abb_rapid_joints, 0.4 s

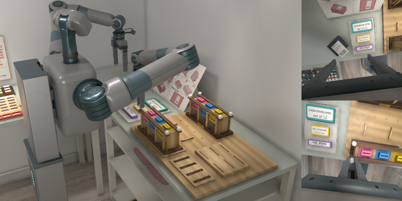R joints 105 -1 -103 110 -80 73 -73, 425 118 167, 0 0 -100, 0 -100 0, 18. L joints -22 115 24 120 110 -78 38, 456 445 269, 0 0 -100, 0 -100 0, 128. Torso joints 702. Base. Camera -305 -1423 1040, 41 80 -45, 89 -46 -1
T_ROB_R: MoveAbsJ [104.7,-0.5,-102.7,109.8,-80.2,73.2,-73.1], vmax, fine, tool0;
T_ROB_R: g_MoveTo 18.4;
T_ROB_L: MoveAbsJ [-21.9,115.2,23.7,119.9,110.2,-78.4,37.8], vmax, fine, tool0;
T_ROB_L: g_MoveTo 128.0;
Set_torso [702.2];
Set_base [0.0,0.0,0.0];

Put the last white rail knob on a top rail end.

T_ROB_R: MoveAbsJ [104.1,-0.6,-103.2,109.7,-80.9,72.9,-73.0], vmax, fine, tool0;
T_ROB_R: g_MoveTo 0.0;
